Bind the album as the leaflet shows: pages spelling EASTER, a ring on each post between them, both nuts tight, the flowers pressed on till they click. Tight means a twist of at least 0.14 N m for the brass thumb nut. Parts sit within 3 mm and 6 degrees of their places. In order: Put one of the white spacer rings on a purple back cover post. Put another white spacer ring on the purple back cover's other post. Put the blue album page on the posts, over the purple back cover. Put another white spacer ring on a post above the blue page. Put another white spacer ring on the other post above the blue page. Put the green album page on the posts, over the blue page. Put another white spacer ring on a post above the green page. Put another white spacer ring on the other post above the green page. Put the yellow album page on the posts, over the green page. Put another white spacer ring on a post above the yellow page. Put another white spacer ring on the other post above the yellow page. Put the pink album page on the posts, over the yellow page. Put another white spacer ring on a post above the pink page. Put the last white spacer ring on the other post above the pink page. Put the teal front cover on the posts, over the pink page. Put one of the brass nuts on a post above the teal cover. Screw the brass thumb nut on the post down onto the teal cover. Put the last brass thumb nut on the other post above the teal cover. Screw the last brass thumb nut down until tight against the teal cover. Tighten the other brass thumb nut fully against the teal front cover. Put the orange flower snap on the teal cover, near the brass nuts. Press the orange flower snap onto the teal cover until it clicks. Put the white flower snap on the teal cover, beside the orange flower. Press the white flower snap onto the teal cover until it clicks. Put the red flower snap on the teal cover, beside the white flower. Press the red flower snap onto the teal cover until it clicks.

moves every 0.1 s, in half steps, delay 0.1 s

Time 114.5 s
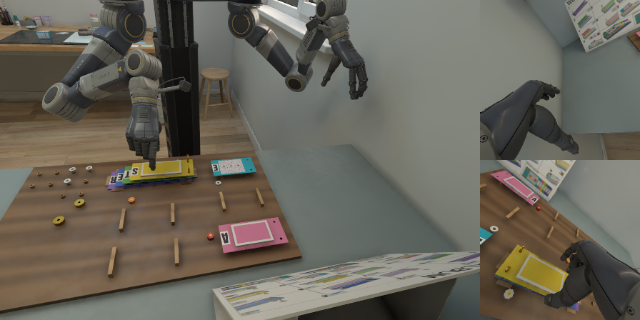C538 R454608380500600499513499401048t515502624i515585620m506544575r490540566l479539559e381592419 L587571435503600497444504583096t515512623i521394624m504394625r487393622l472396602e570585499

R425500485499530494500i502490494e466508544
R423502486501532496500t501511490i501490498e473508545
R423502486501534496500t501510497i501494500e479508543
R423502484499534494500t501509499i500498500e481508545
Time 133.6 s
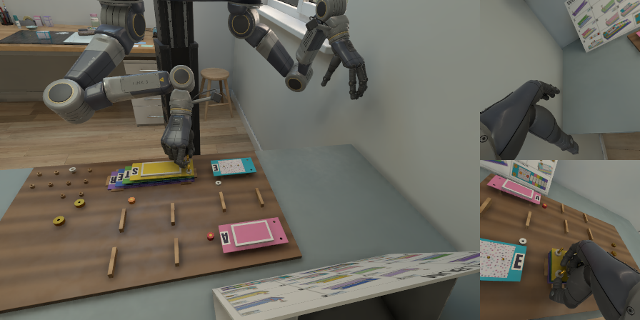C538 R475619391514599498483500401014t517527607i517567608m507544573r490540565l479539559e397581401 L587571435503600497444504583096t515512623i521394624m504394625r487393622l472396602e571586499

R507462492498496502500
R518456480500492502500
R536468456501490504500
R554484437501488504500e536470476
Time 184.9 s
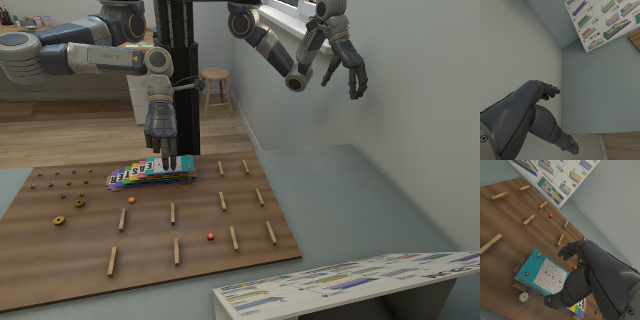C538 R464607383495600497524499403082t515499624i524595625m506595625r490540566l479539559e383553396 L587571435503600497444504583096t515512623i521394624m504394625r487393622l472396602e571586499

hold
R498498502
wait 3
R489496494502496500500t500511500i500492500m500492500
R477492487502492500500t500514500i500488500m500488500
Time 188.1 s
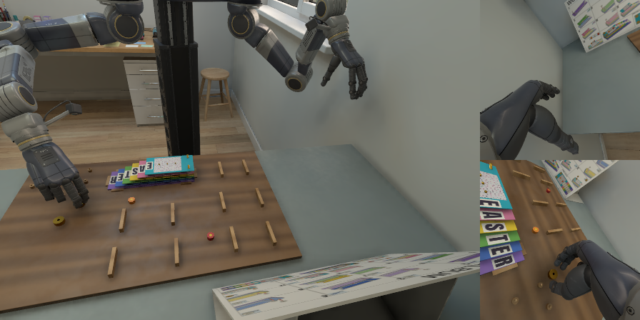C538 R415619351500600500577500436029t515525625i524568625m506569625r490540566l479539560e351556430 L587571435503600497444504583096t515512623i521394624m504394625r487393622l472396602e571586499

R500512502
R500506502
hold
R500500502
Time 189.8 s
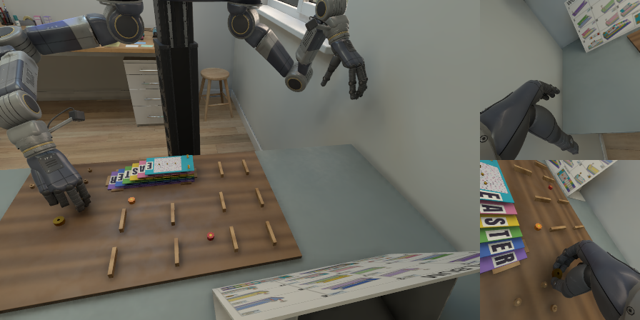C538 R415622351500600500577500436015t515532624i523561625m506563625r490540563l479539557e352558430 L587571435503600497444504583096t515512623i521394624m504394625r487393622l472396602e571586499

Rr500501498
Rl500501498
Rt500505499r500501499
Rr500501499
R498494502
R498488502i500498499r500501499
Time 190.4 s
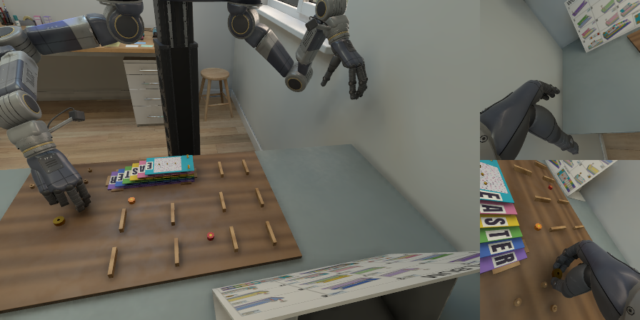C538 R415622351500600500577500436015t515532624i523561625m507562625r490541559l478540554e352558430 L587571435503600497444504583096t515512623i521394624m504394625r487393622l472396602e571586499

R500474502
R500454502
R508436507t500506498i500497500m500496499l500501499e495462497
R525428521500498500500r500500499e495450495
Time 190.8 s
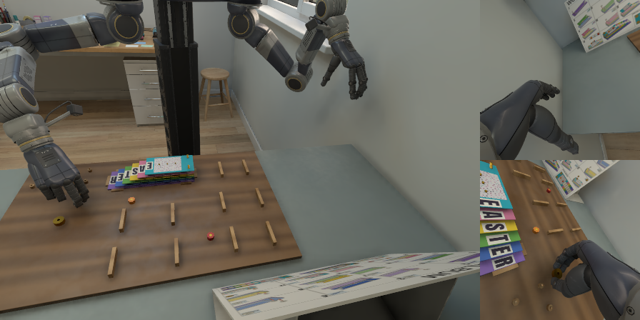C538 R415617351500600500577500436015t515532624i524561625m507562625r490542559l478540553e351556430 L587571435503600497444504583096t515512623i521394624m504394625r487393622l472396602e571586499

R548436535500494500500
R568462549500492500500
R582484558500490500500e510478479
R585496562500490500500e515478472
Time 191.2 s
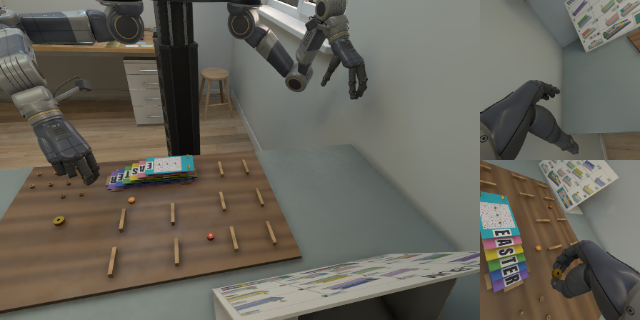C538 R425604358500600500579500439015t515532624i524561626m507562625r490542558l478541553e350547429 L587571435503600497444504583096t515512623i521394624m504394625r487393622l472396602e571586499

R585500562500490500500e518484468
R585500562500490500500e523488462
R584498560500492498500e527488455
R584500560500492498500
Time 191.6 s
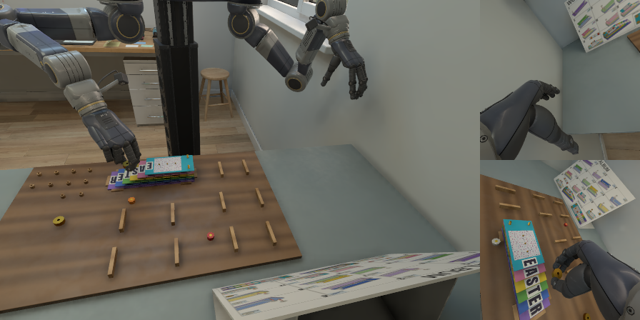C538 R444604371499600500583500445015t515532624i524561626m507562625r490542558l478541553e354543422 L587571435503600497444504583096t515512623i521394624m504394625r487393622l472396602e571586499

R585498562500490500500
R585498562502490500500
R577498555500492500500e555502441
R565500546500494498500e553500450
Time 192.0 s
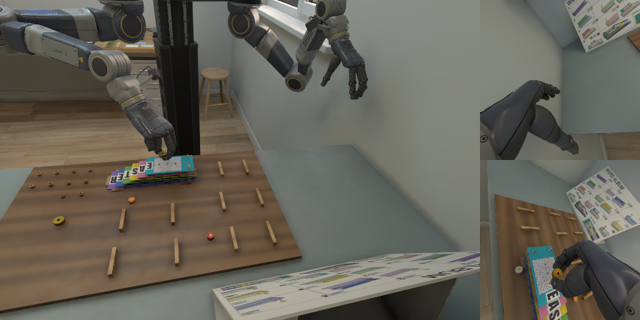C538 R463604384500600500587500451015t515532624i524561626m507562625r490542558l478541553e363543410 L587571435503600497444504583096t515512623i521394624m504394625r487393622l472396602e571586499

R549500537500494498500e542506467
R530498524
R515498513t501506499
hold
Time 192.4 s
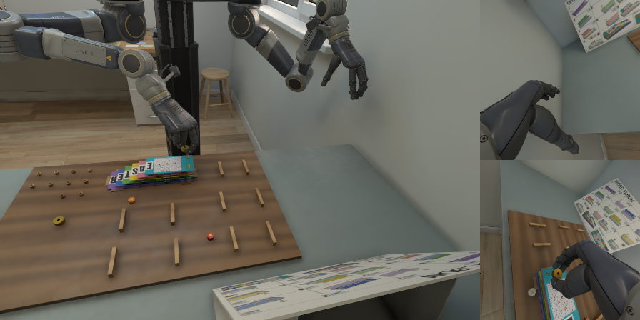C538 R474604391500600500589500454015t515532624i524561626m507562625r490542558l478541553e372543402 L587571435503600497444504583096t515512623i521394624m504394625r487393622l472396602e571585499

hold
R498498502
hold
R498504502
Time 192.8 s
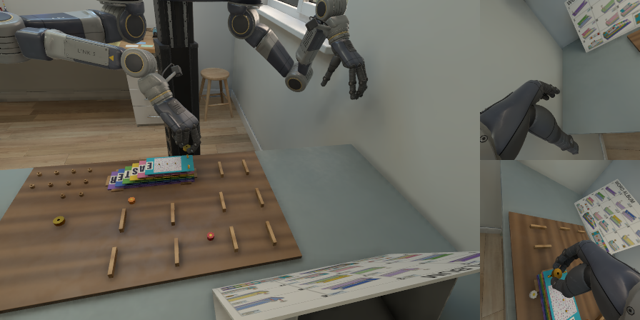C538 R475604392500600500589500454015t516532624i524561626m507562625r490542558l478541553e372544402 L587571435503600497444504583096t515512623i521394624m504394625r487393622l472396602e571586499

R498514502
R501518504
R500516502
R498510500
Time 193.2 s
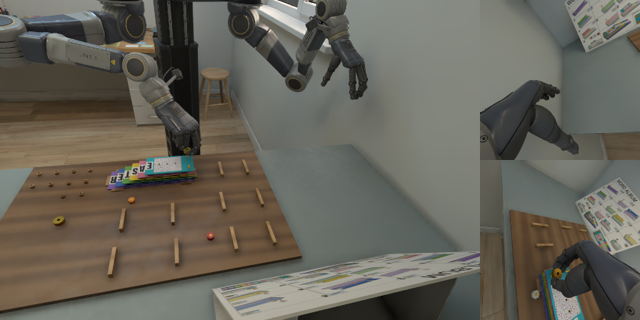C538 R475607392500600500589500454015t516532624i524561626m507562625r490542558l478541553e373546402 L587571435503600497444504583096t515512623i521394624m504394625r487393622l472396602e571586499

R498506500
R500504502
hold
R498502502
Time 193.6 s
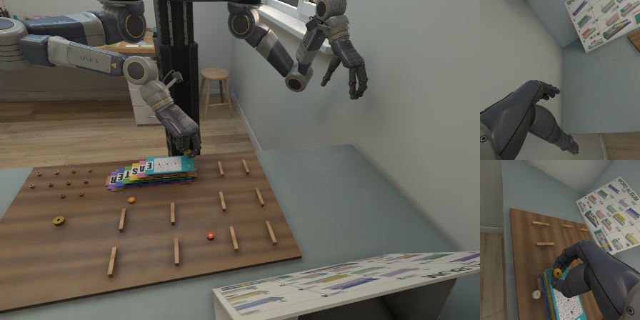C538 R475609392500600500589500454015t516532624i524561626m507562625r490542558l478541553e373547402 L587571435503600497444504583096t515512623i521394624m504394625r487393622l472396602e571586499

R498504502
R498504502
R498502502
R498502500
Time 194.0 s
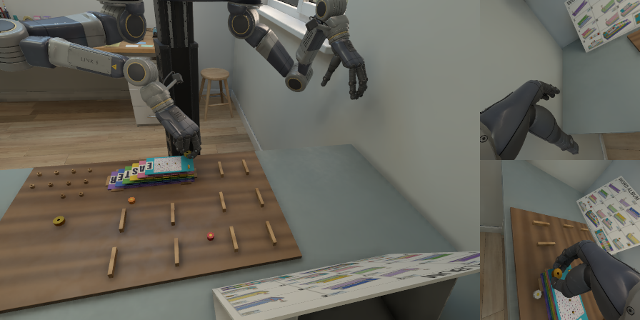C538 R475610392500600500589500454015t516532624i524561626m507562625r490542558l478541553e373548402 L587571435503600497444504583096t515512623i521394624m504394625r487393622l472396602e571586499

R498504500
R500504502
hold
hold
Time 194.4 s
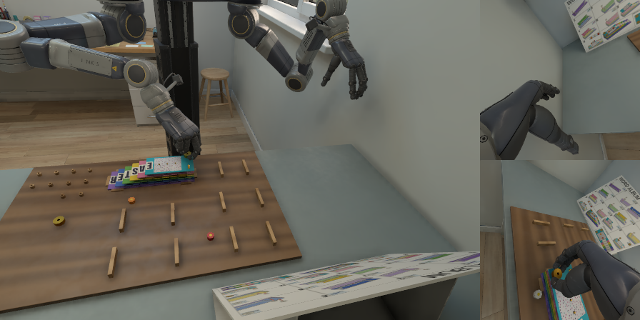C538 R475610392500600500589499454015t516532624i524561626m507562625r490542558l478541553e373549402 L587571435503600497444504583096t515512623i521394624m504394625r487393622l472396602e571586499

hold
R496500501500504502500
R496500501500514502500t501511497i499496499m499494498
R497500503500534500500t501513496i498494498m499493497r499501499l501500499
R498500502500554500500m499492497r499501498
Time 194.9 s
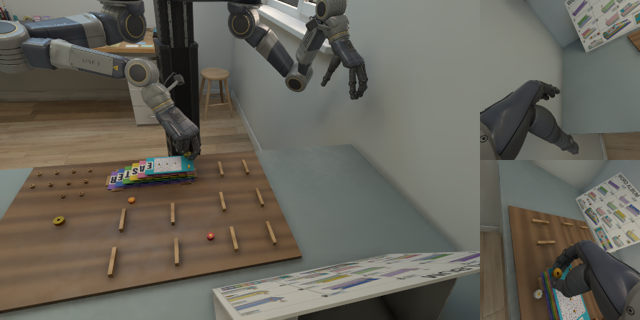C538 R475610392500600500585500447014t516532624i524561626m506562625r490542558l478541553e374551401 L587571435503600497444504583096t515512623i521394624m504394625r487393622l472396602e571586499

R498500502500576500500t502513496i499492498m500491497e558544473
R500500502498594500500
R500498502498602500500l500500499e614548459
R500498502500602500500
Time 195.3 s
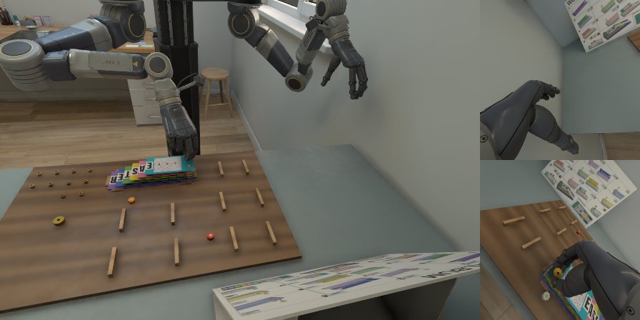C538 R475610392500600500548500412013t516533624i524560626m506562625r490543556l479541551e385559396 L587571435503600497444504583096t515512623i521394624m504394625r487393622l472396602e571585499

R500500502500586502500e605522476
R499500504500564502500t501510497i498495498m499494497e579482477
R498498502498536502500t500504499i499498499m500498499e545470482
R498498500500512500500t500499500i500501500m500501500e519474492
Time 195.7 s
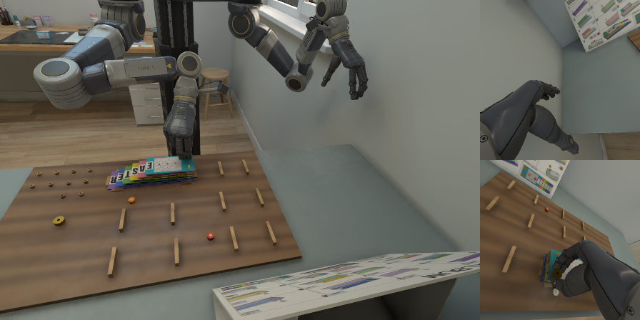C538 R475610392500600500483500401014t516532624i524560626m506562626r490543556l478541551e408562390 L587571435503600497444504583096t515512623i521394624m504394625r487393622l472396602e571585499

R498498500500496500500t500498500i501502500m500502500e499476494
R498500502500484500500t501497500i500503500m500503500e487472495
R498500502500464500500t500496500i500504500m500504500
R498500500500444500500t500496500i499506500m500504500r500498504l501498502
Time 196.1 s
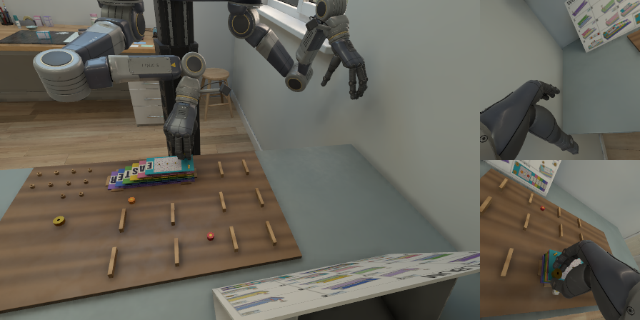C538 R475611392500600499490499401019t516529624i525563626m506565626r490543556l478541551e405556389 L587571435503600497444504583096t515512623i521394624m504394625r487393622l472396602e571586499

R496498501502422500500r500499503l501498505
R496498501502404500500i499502500r500498507l500499504
R496498501500398500500l500500506
R496498501500400500500r500500504e413444541
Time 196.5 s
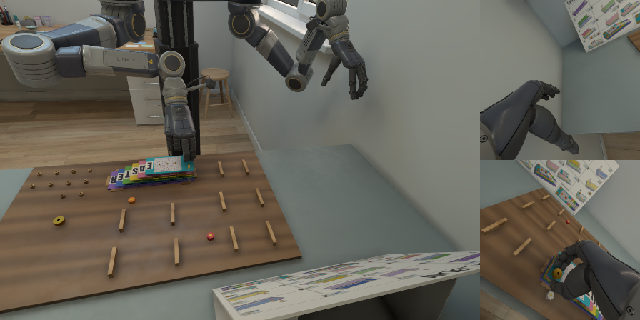C538 R475611392499600500541501409027t515526624i524568626m506568626r490541560l478539555e389551393 L587571435503600497444504583096t515512623i521394624m504394625r487393622l472396602e571586499

R498498500500414498500r500500502
R498498500502430498500r500500502
R498498500502438498500l501500501
R500498498502442498500
